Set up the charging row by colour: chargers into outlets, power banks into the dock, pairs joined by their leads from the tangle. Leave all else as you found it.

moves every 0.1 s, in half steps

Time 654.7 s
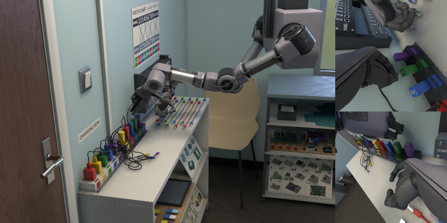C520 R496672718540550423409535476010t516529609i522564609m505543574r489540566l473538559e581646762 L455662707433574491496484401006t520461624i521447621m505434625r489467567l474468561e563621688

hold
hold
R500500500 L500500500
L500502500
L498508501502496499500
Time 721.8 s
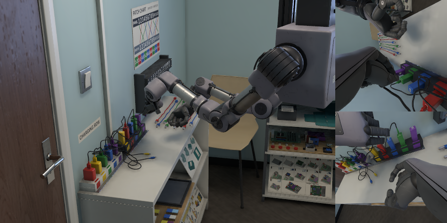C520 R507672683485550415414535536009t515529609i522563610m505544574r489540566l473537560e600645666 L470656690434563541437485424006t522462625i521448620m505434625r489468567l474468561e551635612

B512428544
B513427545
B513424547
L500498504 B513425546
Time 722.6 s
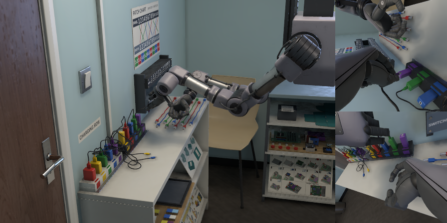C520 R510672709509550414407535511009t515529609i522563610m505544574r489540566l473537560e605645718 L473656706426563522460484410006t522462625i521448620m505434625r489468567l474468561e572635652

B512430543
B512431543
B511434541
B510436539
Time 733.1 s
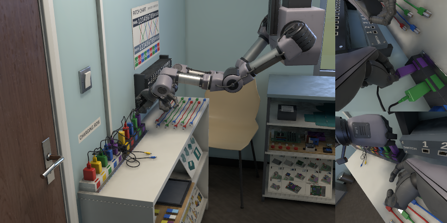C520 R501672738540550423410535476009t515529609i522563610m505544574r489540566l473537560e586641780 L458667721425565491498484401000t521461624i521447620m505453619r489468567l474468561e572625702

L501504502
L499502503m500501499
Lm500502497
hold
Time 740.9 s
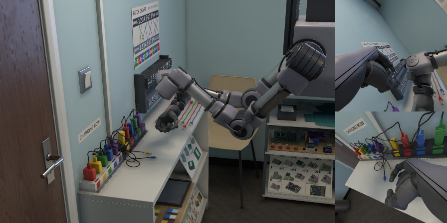C520 R495672665511550414407535508009t515529609i522563610m505544574r489540566l473537560e589641676 L498623677500567575501575433024t520472624i522434625m505434625r489468567l474468561e566642603

B498578469
B499577469
B499578469
B498576469
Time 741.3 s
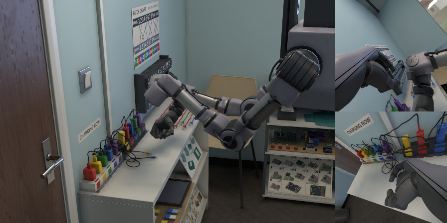C520 R489672647503550413408535517009t515529609i522563610m505544574r489540566l473537560e583641648 L493623658507567574495575434024t520472624i522434625m505434625r489468567l474468561e554642578

B498576469
B498574470
B498574470
B498571472
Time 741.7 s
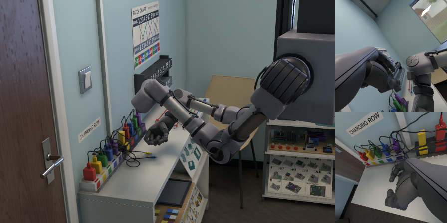C520 R482672630496550413410535525009t515529609i522563610m505544574r489540566l473537560e576641623 L487623640514567573489575434024t520472624i522434625m505434625r489468567l474468561e540642556

B498569473
B498567473
B498563474
B498562475
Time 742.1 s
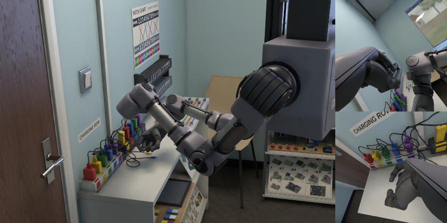C520 R474672615489550414412535532009t515529609i522563610m505544574r489540566l473537560e567641600 L480623625519567572484575435024t520472624i522434625m505434625r489468567l474468561e526642536

B498559477
B498555478
B498552479
B498550480
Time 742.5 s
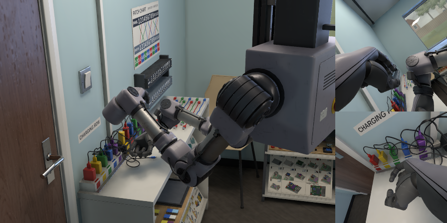C520 R467672603483550415414535538009t515529609i522563610m505544574r489540566l473537560e559641582 L474623613524567571479575437024t520472624i522434625m505434625r489468567l474468561e514642521

B498546481
B499542483
B499538485
B499533487
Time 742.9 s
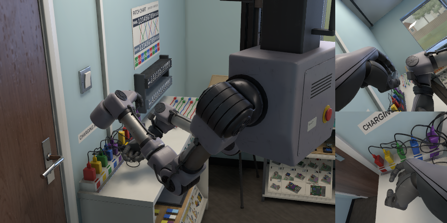C520 R460672594479550416416535542009t515529609i522563610m505544574r489540566l473537560e551641569 L468623604528567569476575438024t520472624i522434625m505434625r489468567l474468561e503642510

B499529488
B499525490
B499521492
B499516494
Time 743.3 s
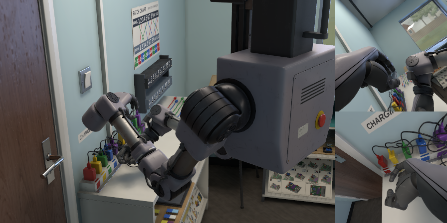C520 R456672589476550417418535545009t515529609i522563610m505544574r489540566l473537560e547641561 L464623598530567568474575439024t520472624i522434625m505434625r489468567l474468561e496642504

B499511495
B499506497
hold
hold
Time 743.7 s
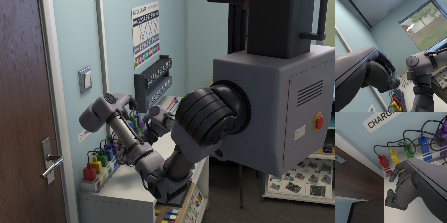C520 R456672587476550417418535545009t515529609i522563610m505544574r489540566l473537560e545641559 L463623597530567568474575439024t520472624i522434625m505434625r489468567l474468561e495642502

hold
hold
R505500516507504493500 L497510502
R511502533516510488500 L494520506
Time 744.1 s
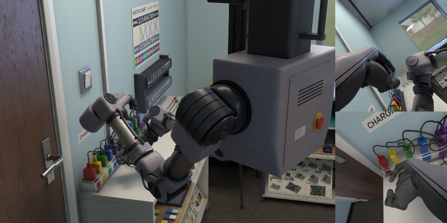C520 R456672589476552418419536547009t515529609i522563610m505544574r489540566l473537560e545641559 L463624597530567568474575439024t520472624i522434625m505434625r489468567l474468561e495642502

R516498549523516483500 L492526510
R520496554525518480500 L490528511
R523494559527520479500 L488532510
R524494561525520480500 L488534510
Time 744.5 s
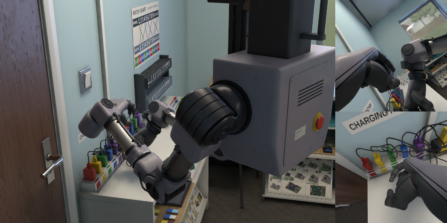C520 R460672601474569432431537563009t515529609i522563610m505544574r489540566l473537560e544640558 L461630599531567568474575439024t520472624i522434625m505434625r489468567l474468561e493642501

R525496562525524480500 L489538512
R527496561525524480500 L489540512
R527500561524526478500 L488538510
R527502561524526478500 L488536510
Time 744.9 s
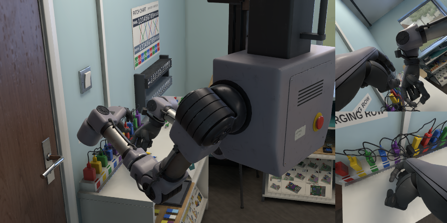C520 R466672614475583450449533580009t515529609i522563610m505544574r489540566l473537560e543639559 L459638602531567568474575439024t520472624i522434625m505434625r489468567l474468561e491642500

R526506560523526481500 L489530509
R528510560525526480500 L491528508
R527516558525524480500 L492524505
R527522558525524480500 L493522504
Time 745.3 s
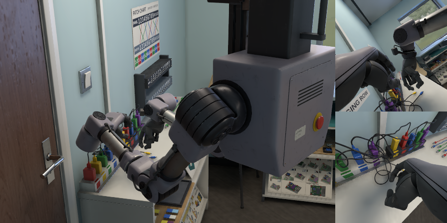C520 R472674628480593469469524592009t515529609i522563610m505544574r489540566l473537560e542638560 L456644603531567568474575439024t520472624i522434625m505434625r489468567l474468561e488641500

R527526558527522479500 L495512503
R526528560529520479500
R522530554529516479500 L500500500
R520534551530514481500
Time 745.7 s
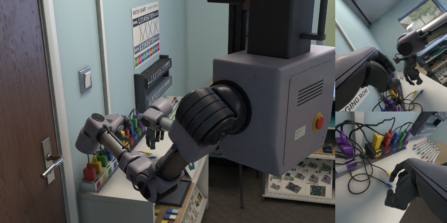C520 R477680641492599490486509599009t515529609i522563610m505544574r489540566l473537560e541636562 L456645604530567568474575439024t520472624i522434625m505434625r489468567l474468561e488641500

R515544538524508485500
R508550521514504491500
R504536507
R501514502503500501500
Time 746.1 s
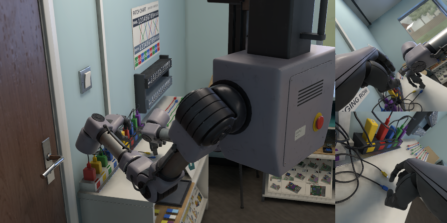C520 R480689647499600502490498599009t515529609i522563610m505544574r489540566l473537560e540635564 L456645604530567568474575439024t520472624i522434625m505434625r489468567l474468561e488641500

hold
hold
R503506501502510499500
R504514502502520499500
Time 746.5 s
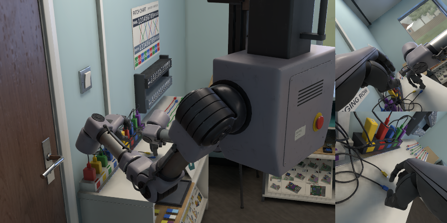C520 R480689647499600503492497600009t515529609i522563610m505544574r489540566l473537560e540635564 L456645604530567568474575439024t520472624i522434625m505434625r489468567l474468561e488641500

R504516502500526500500
R503516505500524500500
R504518502500516500500
R503518501
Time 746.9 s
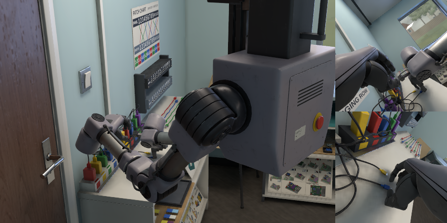C520 R481693648499600503508497600009t515529609i522563610m505544574r489540566l473537560e538631566 L456645604530567568474575439024t520472624i522434625m505434625r489468567l474468561e488641500

R502516499
R498510501
R498504501
hold
